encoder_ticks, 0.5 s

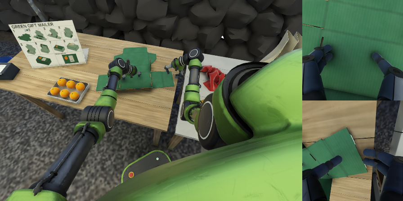R joints 39 23 84 52 -96 107, 565 -470 827, 15 15 -98, -70 -69 -21, 45, tips 0 -32 130, 12 31 131, -12 31 131. L joints -31 49 37 37 -61 83, 705 -200 821, 41 -9 -91, -31 -95 -5, 100, tips 0 59 145, 12 -58 146, -12 -58 147. Torso joints 556. Base. Head -29 60. Camera 88 -32 1545, 44 -24 -87, -48 -88 0
2496,2312,2998,2640,959,3264,45,0,-32,130,12,31,131,-12,31,131,1696,2611,2474,2466,1352,2989,100,0,59,145,12,-58,146,-12,-58,147,556,0,0,2048,1722,2734

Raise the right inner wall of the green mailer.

2496,2309,2973,2636,977,3243,46,0,-32,130,12,30,131,-12,31,131,1687,2627,2420,2438,1374,2986,101,0,60,146,12,-58,146,-12,-58,146,555,0,0,2048,1722,2734
